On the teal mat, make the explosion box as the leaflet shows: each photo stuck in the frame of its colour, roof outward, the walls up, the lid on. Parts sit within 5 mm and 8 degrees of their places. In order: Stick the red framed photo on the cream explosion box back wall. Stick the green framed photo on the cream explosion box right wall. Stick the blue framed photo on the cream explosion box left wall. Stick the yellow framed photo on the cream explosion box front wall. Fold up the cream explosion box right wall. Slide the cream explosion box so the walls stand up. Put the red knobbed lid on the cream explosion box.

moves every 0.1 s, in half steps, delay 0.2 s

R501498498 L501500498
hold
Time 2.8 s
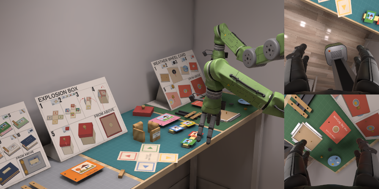C519 R601659813492599506492493599126t518426647i518574647m482574647r482426647e636617740 L560659616494599514539489591126t518574647i518426647m482426647r482574647e631626582

Re499498502 Le502488500
L501498498e504482499
Re500498500 Le504486499
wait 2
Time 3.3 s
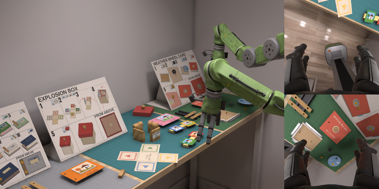C519 R601659813492599506492493599126t518426647i518574647m482574647r482426647e636617740 L560659616494599514539489591126t518574647i518426647m482426647r482574647e631624582

hold
hold
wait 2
R522504507509498487500 L494506477493486504500e500514500
R544508520519496475500e497510497 L485514456483470508500e498526500
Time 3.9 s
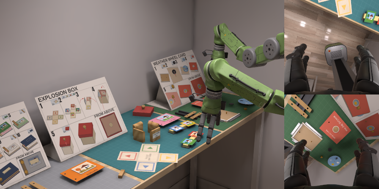C519 R601659813492599506492493599126t518426647i518574647m482574647r482426647e636617740 L560659616494599514539489591126t518574647i518426647m482426647r482574647e632623582

R559502531528492464500 L479514439478458511500e500524500
R567486539534488455500 L472508429473450515500
R571476536537486450500 L470504419470446522500
R567456537539484447500 L467494413470444528500
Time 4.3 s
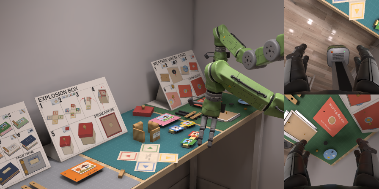C519 R610660818508598518486483598126t518426647i518574647m482574647r482426647e635620738 L556661608487599503521500598126t518574647i518426647m482426647r482574647e632627581

R560438535538484445500 L468484411471442534500
R553424530538484444500 L468474411470444538500
R544412522536482444500 L469464413471446542500
R534402514533482443500 L470454417472450546500
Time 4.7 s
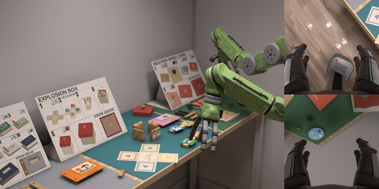C519 R625652826538581544466468588126t518426647i518574647m482574647r482426647e634625733 L548660590474593474478520595126t518574647i518426647m482426647r482574647e633630581

R524392506533484441500 L473444422473454552500
R515384501533484441500 L476436428474458556500
R504378493531484441500 L480426433477462559500
R494374483530486439500 L481418439476466561500
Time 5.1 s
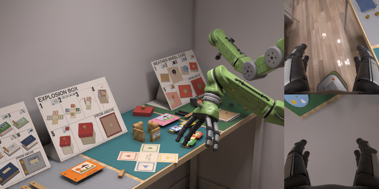C519 R633631831558547566441468574126t518426647i518574647m482574647r482426647e633630727 L541650571460574446437521575126t518574647i518426647m482426647r482574647e633634581

R483372473530488439500 L483410448477472565500
R473372465528490438500 L486404458477478567500
R467372457528492436500 L488398468478484569500
R461374448526494436500 L490394478478490569500
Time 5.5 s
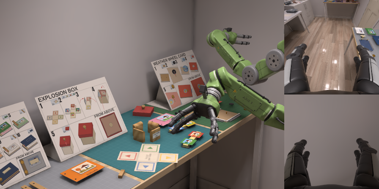C519 R632604829561505579423484561126t518426647i518574647m482574647r482426647e632634721 L536632558450543425416497554126t518574647i518426647m482426647r482574647e633638581

R455380441526500436500 L495390489478498571500
R451384434526504436500 L498388499478504571500
R448394428524506437500 L501388512480512571500
R445402425522510437500 L503390522480518569500
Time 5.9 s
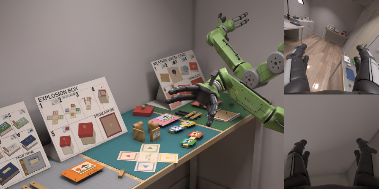C519 R622577819551465578419512558126t518426647i518574647m482574647r482426647e631637716 L533609553444505417422462550126t518574647i518426647m482426647r482574647e633641581

R442408422524514437500 L506392534481524566500
R437416419524518437500 L508396543481532564500
R434424415522520439500 L511402553482538562500
R434432415523522441500 L513410563481544558500
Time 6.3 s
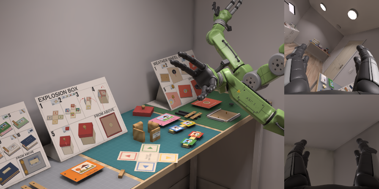C519 R610555804533435568436537567126t518426647i518574647m482574647r482426647e631639712 L534584558443466425455437564126t518574647i518426647m482426647r482574647e632644581

R432440414525524441500 L512418573480550552500
R430448414525526441500 L512426582478556544500
R428456415525526441500 L509436595477562534500
R426462417523526441500 L504450602475564523500
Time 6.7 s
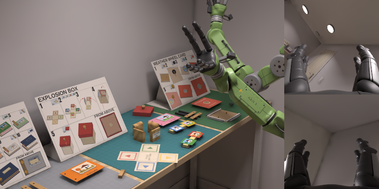C519 R594540786510416554468548581126t518426647i518574647m482574647r482426647e630640708 L536564572445434449505437577126t518574647i518426647m482426647r482574647e632646581

R418470417520524440500 L492468611468562506500
R416478417518518440500 L478488612460554489500
R420490425511510442500 L468512588457532475500
R426498434503506446500 L463528558458510469500
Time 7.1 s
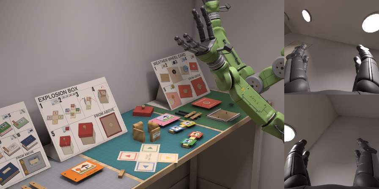C519 R576532769481411542505542591126t518426647i518574647m482574647r482426647e630640704 L537552595443419487549454574126t518574647i518426647m482426647r482574647e631648582

R438504441500502451500 L465534541458498469500
R451510452499502455500 L471534526462494470500
R457518467496502460500 L473536517466492471500
R459524477495502462500 L472538513469492473500
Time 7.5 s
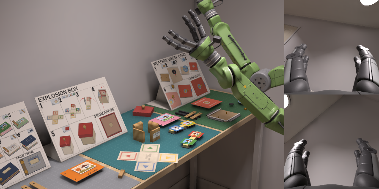C519 R559533757451423542525533591126t518426647i518574647m482574647r482426647e636631695 L528557612428432518551467580126t518574647i518426647m482426647r482574647e635642580

R470522485495500470500 L476534512476494477500
R482518492495500479500e503498495 L483526506484496483500e516462496
R491514496494502485500e492518502 L490520502491498488500e508488498
R492516502492504485500e494514501 L491522498493498487500e504500499
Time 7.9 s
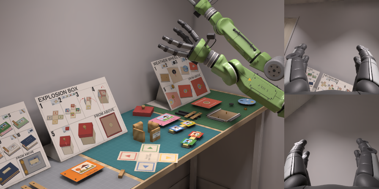C519 R550538751434439544534528590126t518426647i518574647m482574647r482426647e645616687 L522566615416452526541477588126t518574647i518426647m482426647r482574647e643625577

R495504497495502489500e498500499 L495514497493496489500e502498500
R494512493495500489500 L497516497493496489500e500502500
R497510495495500489500 L497514497493498489500e498502500
R495512495497500488500e498502500 L495514497493498489500e500500500
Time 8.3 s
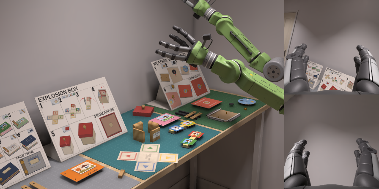C519 R547542751429448547538528588126t518426647i518574647m482574647r482426647e645618687 L520570615412461528537480591126t518574647i518426647m482426647r482574647e644624577

R493514496497500488500e496504501 L494516499491498490500e498500500
R491514498497500488500e496502501 L494518499491498490500e498502500
R493512498495500489500e496500501 L494516499493498489500e494506501
R490528492493500479500e498504499 L495534497489496480500e494508501
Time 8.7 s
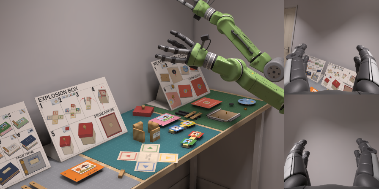C519 R545545750425456549541527587126t518426647i518574647m482574647r482426647e645618686 L518574615409469528534483592126t518574647i518426647m482426647r482574647e643624577

R482562486486498460500e494506499 L492574492477496458500e490512502
R482588478480496445500e490506500 L497604488471498441500e484514504
R489598470479494437500e484506504 L512614491470500435500e481514505
R498604466480492435500e479506507 L527614491470502435500e479510505
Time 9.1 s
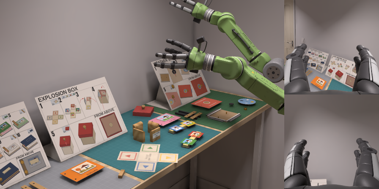C519 R542553749418473551545525586126t518426647i518574647m482574647r482426647e644619686 L516584615405489528529487595126t518574647i518426647m482426647r482574647e642626578

R510606465484488434500e476506510 L541604492471506439500e477508506
R524602465486486435500e476504512 L546586493475508446500e479504505
R535592467489486439500e483496508 L542560494480508460500e481500505
R536576471493488446500e487490505 L530536497487506472500e486498503
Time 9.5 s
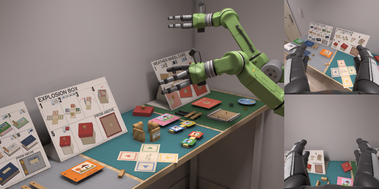C519 R540577742414519546549515586126t518426647i518574647m482574647r482426647e640622687 L521610613411537527527496596126t518574647i518426647m482426647r482574647e639629579

R534556479496490458500e491490504 L516518498
R524534488497494472500
R513514495
hold
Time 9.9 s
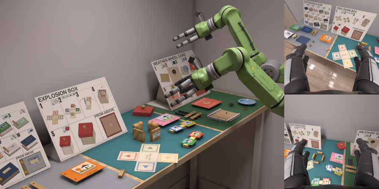C519 R547595736424553537545502589126t518426647i518574647m482574647r482426647e638621688 L527620612422557525531500595126t518574647i518426647m482426647r482574647e636629579

hold
hold
hold
hold
L503498497
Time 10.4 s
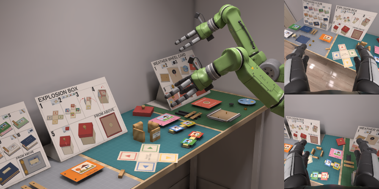C519 R549597735426557536544500590126t518426647i518574647m482574647r482426647e638620688 L527620612422557525531500595126t518574647i518426647m482426647r482574647e636629579

hold
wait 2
L512518524494506499500t500495500i500505500m500505500r500495500
L522538550485512499500t500489500i500511500m500511500r500489500
R504498499 L530556573477518497500t500489500i500512500m500512500r500488500
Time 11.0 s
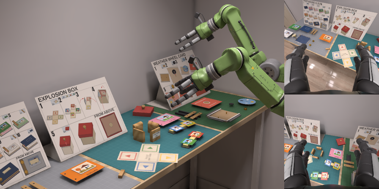C519 R549597735426557536544500590126t518426647i518574647m482574647r482426647e638620688 L527620612422557525531500595126t518574647i518426647m482426647r482574647e636629579

L535564586470524497500t500491500i500511500m500511500r500489500
L537570594465530498500t500493500i500511500m500511500r500489500
L538572596460536497500t500495500i500511500m500511500r500489500
L540574595458540496500t500495500i500511500m500511500r500489500
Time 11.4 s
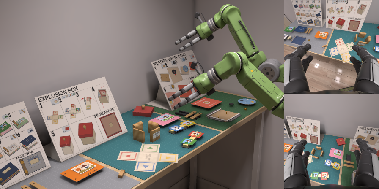C519 R549597735426557536544500590126t518426647i518574647m482574647r482426647e638620688 L533631626426563525543515589106t518561647i518439647m482439647r482561647e638632580

L539574593456544496500t500494500i500511500m500511500r500489500
L537572594456548496500t500492500i500511500m500511500r500489500
L538572596457552494500t500491500i500511500m500511500r500489500
L540572595459554493500t500491500i500512500m500512500r500488500
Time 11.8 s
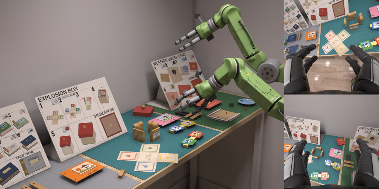C519 R549597735427557536544500590126t518426647i518574647m482574647r482426647e638620688 L542647647434571524565539565086t518554647i518453647m482453647r482547647e635633584

L540572595462554495500t500491500i500512500m500512500r500488500
L537572594466554494500t500492500i500512500m500512500r500488500
L537572594468552493500t500490500i500506500m500506500r500494500
L537572594472550494500t500488500i500506500m500506500r500494500
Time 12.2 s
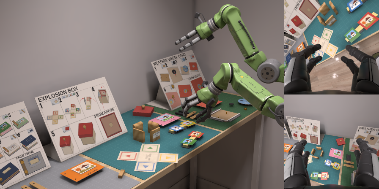C519 R549597735427557536544500590126t518426647i518574647m482574647r482426647e638620688 L550664668445581522584551521060t518543647i518466647m482466647r482534647e630633595

L537572594476548494500t500488500
L536570590480542495500t500496499i500509498m500509498r500491498
L535566584485536496500t500485495i500524491m500524491r500476491
L527552568491528496500t500497499i500503499m500503499r500497499
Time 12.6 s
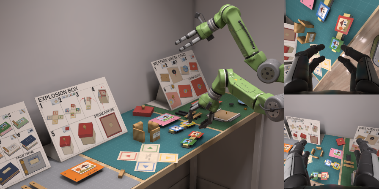C519 R549597735427557536544500590126t518426647i518574647m482574647r482426647e638620688 L559680689457588521585547477038t518529647i518475647m482475647r482525647e625632609

L520536547495518497500t500499501i500493502m500493502r500507502
L511518522
L503504505502502500500
hold
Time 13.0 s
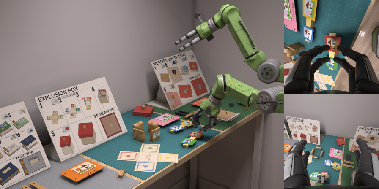C519 R549597736427557536544500590126t518426647i518574647m482574647r482426647e638620688 L565692704463591520579542455023t518522645i518483645m482483645r482517645e622631622

hold
Lr500501500e501530496
hold
L501508496
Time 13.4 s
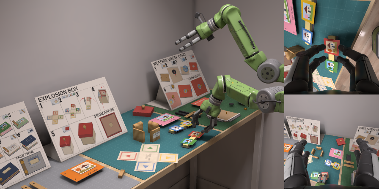C519 R549597735426557536544500590126t518426647i518574647m482574647r482426647e638620688 L566693705463591520579542455031t518524647i518477646m482477646r482523646e622631622

L501522496502498500500
L501532496
L501532498
L500526498
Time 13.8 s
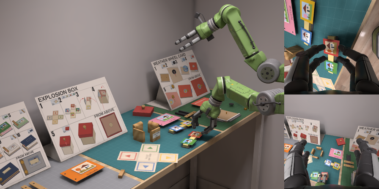C519 R549597736426557536544500590126t518426647i518574647m482574647r482426647e638620688 L565695705464591521579542455031t518524647i518477646m482477646r482524646e622633622

L500520500
L498510500
L494504501
L490498502
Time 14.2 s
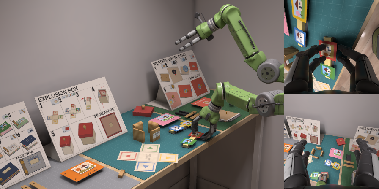C519 R549597735426557536544500590126t518426647i518574647m482574647r482426647e638620688 L565701705464591521579542456031t518524647i518477646m482477646r482524646e621635623

L491498504
L492498502
hold
hold
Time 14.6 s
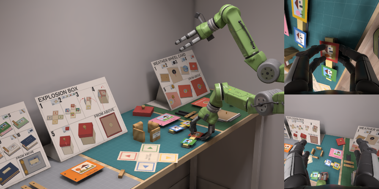C519 R549597735426557536544500590126t518426647i518574647m482574647r482426647e638620688 L563702706464591521579542456031t518524646i518477646m482477646r482524646e620634624

hold
hold
hold
hold
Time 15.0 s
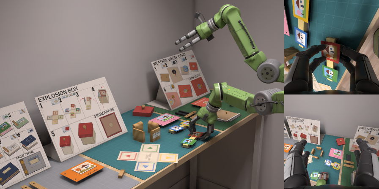C519 R549597735426557536544500590126t518426647i518574647m482574647r482426647e638620688 L563702706464591521579542456031t518524647i518477646m482477646r482524646e620634624

hold
L503496497t500495500i500504500m500504500r500495500
L505494497
L505494497t500495500i500505500m500505500
L505494497t500495500i500505500m500505500r500495500
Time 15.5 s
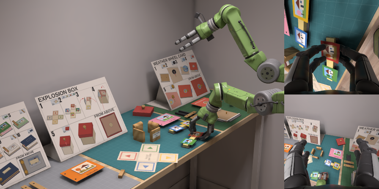C519 R549597736426557536544500590126t518426647i518574647m482574647r482426647e638620688 L563702706464591521579542456027t518521647i518478646m482478646r482522646e620634624

Lt500495500i500504500m500505500r500495500
L503496495t500495500i500505500m500505500r500495500
L503496495t500495500i500505500m500505500r500495500
L503496497t500495500i500505500m500505500r500495500
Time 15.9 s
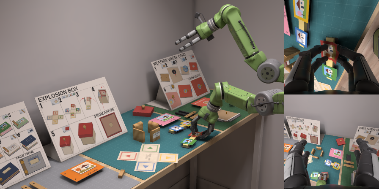C519 R549597735426557536544500590126t518426647i518574647m482574647r482426647e638620688 L564701706464591521579542456015t518515647i518484646m482484646r482516647e620634624

L505496497t500495500i500505500m500505500r500495500
Lt500495500i500505500m500505500r500495500
L503496497t500494500i500505500m500505500r500495500
L501496498i500505500m500505500r500494500
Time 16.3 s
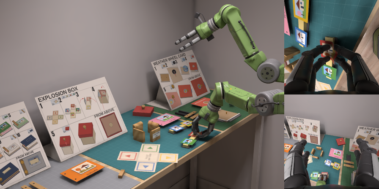C519 R549597735426557536544500590126t518426647i518574647m482574647r482426647e638620688 L564701705464591521579542456004t518510647i518489647m482490647r482511647e621634623

Lt500498499i500501499m500501499r500498499
Lt500494496i500509496m500508496r500492496
Lt500489494i500515492m500515492r500485492
Lt500486493i500519490m500518491r500481490
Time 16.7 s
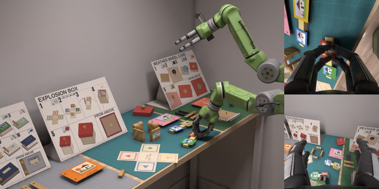C519 R549597735426557536544500590126t518426647i518574647m482574647r482426647e638620688 L564700705464591521579542456000t518507647i518492647m482493647r482508647e621634623

hold
L501496496508500498500m500517491
L501494496515498494500
L501496494518500489500r500483491
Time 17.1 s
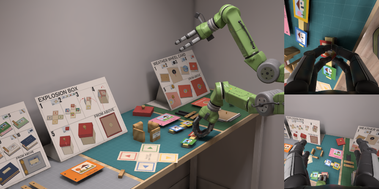C519 R549597736426557536544500590126t518426647i518574647m482574647r482426647e638620688 L564700705464591521579542456000t518505646i518493646m482494646r482507646e621634623

L498494492522500489500
L498494490526500488500r500484492
L498494490525500486500
L498492492520500489500
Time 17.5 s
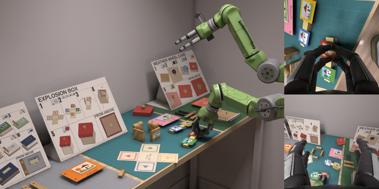C519 R549597735426557536544500590126t518426647i518574647m482574647r482426647e638620688 L564699705470589534583542462000t518506647i518494646m482494645r482506645e621637617

L499486496515500492500t501485491i500515492m500516493
L500478498
L502468500500500498500
L502458501495500503500
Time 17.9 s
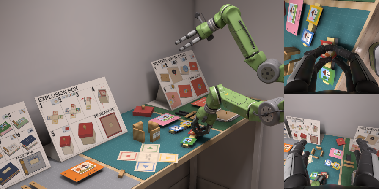C519 R549597735426557536544500590126t518426647i518574647m482574647r482426647e638620688 L564696704476586544585541467000t518507647i518495645m482494645r482506645e621639612

L504454501491500506500
L504458499491500504500
L502466500491500504500
L501482498
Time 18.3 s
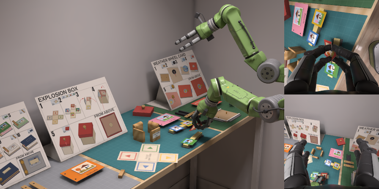C519 R549597736426557536544500590126t518426647i518574647m482574647r482426647e638620688 L564688704473587541584542465000t519506646i518494645m482494645r482506646e621636613

hold
hold
hold
Rt500505500i500495500m500495500r500505500 L491482471
R502502493502498500500t500511500i500490500m500490500r500510500 L482462443
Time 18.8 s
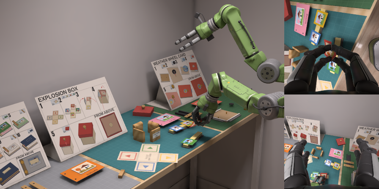C519 R549597735426557536544500590126t518426647i518574647m482574647r482426647e638620688 L564685704472588538584542464000t519506646i518494645m482494645r482506646e621634614

R505516468505496495500t500511500i500489500m500489500r500511500 L473446416
R506534441510492489500t500509500i500489500m500489500r500511500 L465436399
R506552416518482479500t500506500i500489500m500489500r500511500 L461430390
R505564402527470469500t500505500i500489500m500489500r500511500 L463430390
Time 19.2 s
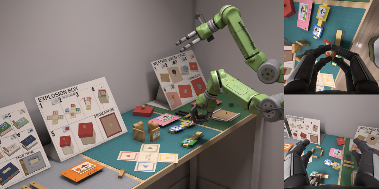C519 R549599733427558536543498590112t518436647i518564647m482564647r482436647e639621687 L560678694472588538583542464000t519506646i518494645m482494645r482506646e622634608

R506570404532462463500t500505500i500489500m500489500r500511500 L463430392498490499500
R507572410533458459500t500507500i500489500m500489500r500511500 L461430392500478498500
R505574420531456459500t500508500i500489500m500489500r500511500 L462430394504464499500
R505576429529454460500t500508500i500489500m500489500r500511500 L463430392506454499500
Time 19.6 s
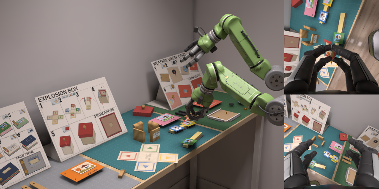C519 R550612714433566533522475594091t518444647i518551647m482551647r482449647e643627679 L551663671471588538584542466000t519506646i518494645m482494645r482506646e623631597

R507580437527452460500t500508500i500489500m500489500r500511500 L465430391508444500500
R507584445527450460500t500509500i500488500m500488500r500512500 L466430393511438502500
R507592451524448461500t500509500i500488500m500488500r500512500 L464430394515434503500
R506600457522446464500t500510500i500493500m500493500r500507500 L464432395519432504500t500486493i500517491
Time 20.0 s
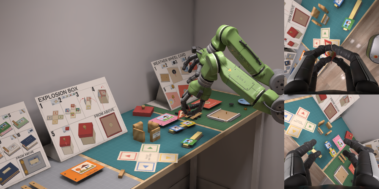C519 R551629698444578529480453586068t518454647i518538647m482538647r482462647e645629675 L543649648461587531591542497000t519506646i518494645m482494645r482506646e625627590

R506610466519448467500t500512500i500494500m500494500r500506500 L467434399522434507500
R506620474515452470500t500512500i500496500m500496500r500504500 L468436403523434509500
R508624482511464477500t500504499i500492498m500492498r500508498 L468436403526436512500
R509626487507476486500t500515495i500476491m500476491r500524491 L468436403530438513500
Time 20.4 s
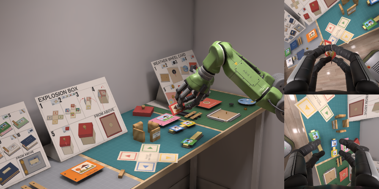C519 R552651689457587524437452561045t518466647i518527647m482527647r482473647e647634674 L534634626446582521580541545000t519506646i518494645m482494645r482506646e626626585

R510624491t500504499i500496499m500496499r500504499 L469434398532438515500
R509616496t500513497i500488496m500488496r500512496 L467432397533440517500
R508592498t500496502i500513504m500513504r500487504 L466432395535446518500
R506566499 L464432395534452521500
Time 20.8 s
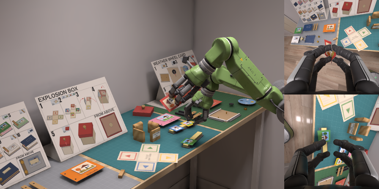C519 R553679686464591521421458544015t518480644i518511642m482511642r482489642e651642674 L526620605433573510546531583000t519506646i518494645m482494645r482506646e624625583

R503532497 L465434397531458519500
R504510499 L468436403527466516500
Re492542500 L475448422520476514500e426518477
R502498501500500500500 L482462445513484509500
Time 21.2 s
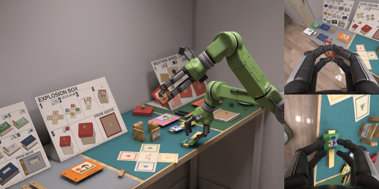C519 R554694685464591521421458544029t518477646i518522646m482522646r482478646e654646674 L517606582422563501511511599000t519506646i518494645m482494645r482506646e619623579

L491478469505492505500
L500492490
hold
hold
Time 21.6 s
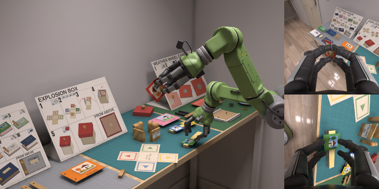C519 R554694685464591521421458544032t518476646i518524646m482524646r482476646e654646674 L512598569418558498498500600000t519506646i518494645m482494645r482506646e609624575

hold
hold
R500500500 L500500502
hold
